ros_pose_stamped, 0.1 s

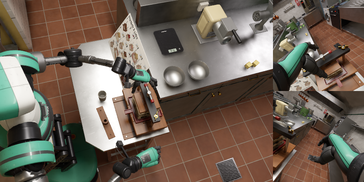R 520 -288 305, 41 20 -89, 91 0 42, 28, tips 15 17 124, 15 77 126, 7 43 74, -10 40 66, -21 39 60. L 571 14 344, 9 -24 -97, -99 10 -11, 96, tips 15 12 123, 24 -106 124, 6 -106 125, -10 -40 66, -21 -39 60. Base. Camera 287 -432 1424, 20 37 -90, 95 -30 9
right_pose: {position: {x: 0.5200, y: -0.2878, z: 0.3045}, orientation: {x: 0.670, y: 0.703, z: 0.222, w: 0.082}}
right_gripper: {position: 0.0279}
right_thumb: {thumb_x: 0.0150, thumb_y: 0.0172, thumb_z: 0.1244}
right_index: {index_x: 0.0146, index_y: 0.0770, index_z: 0.1258}
right_middle: {middle_x: 0.0065, middle_y: 0.0433, middle_z: 0.0744}
right_ring: {ring_x: -0.0099, ring_y: 0.0403, ring_z: 0.0662}
right_little: {little_x: -0.0210, little_y: 0.0393, little_z: 0.0597}
left_pose: {position: {x: 0.5713, y: 0.0139, z: 0.3444}, orientation: {x: 0.661, y: -0.739, z: 0.119, w: 0.048}}
left_gripper: {position: 0.0960}
left_thumb: {thumb_x: 0.0152, thumb_y: 0.0116, thumb_z: 0.1231}
left_index: {index_x: 0.0241, index_y: -0.1055, index_z: 0.1244}
left_middle: {middle_x: 0.0064, middle_y: -0.1063, middle_z: 0.1251}
left_ring: {ring_x: -0.0098, ring_y: -0.0399, ring_z: 0.0660}
left_little: {little_x: -0.0212, little_y: -0.0387, little_z: 0.0597}
base: {forward: 0.0000, left: 0.0000, turn_left: 0.000}

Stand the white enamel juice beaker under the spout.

right_pose: {position: {x: 0.5197, y: -0.2873, z: 0.3048}, orientation: {x: 0.670, y: 0.703, z: 0.222, w: 0.083}}
right_gripper: {position: 0.0281}
right_thumb: {thumb_x: 0.0152, thumb_y: 0.0179, thumb_z: 0.1244}
right_index: {index_x: 0.0146, index_y: 0.0768, index_z: 0.1259}
right_middle: {middle_x: 0.0065, middle_y: 0.0433, middle_z: 0.0737}
right_ring: {ring_x: -0.0099, ring_y: 0.0401, ring_z: 0.0658}
right_little: {little_x: -0.0207, little_y: 0.0393, little_z: 0.0598}
left_pose: {position: {x: 0.5466, y: 0.0350, z: 0.3369}, orientation: {x: 0.698, y: -0.695, z: 0.166, w: 0.048}}
left_gripper: {position: 0.0763}
left_thumb: {thumb_x: 0.0152, thumb_y: -0.0046, thumb_z: 0.1243}
left_index: {index_x: 0.0240, index_y: -0.0935, index_z: 0.1256}
left_middle: {middle_x: 0.0064, middle_y: -0.0938, middle_z: 0.1251}
left_ring: {ring_x: -0.0098, ring_y: -0.0399, ring_z: 0.0658}
left_little: {little_x: -0.0209, little_y: -0.0387, little_z: 0.0597}
base: {forward: -0.0001, left: 0.0000, turn_left: 0.000}
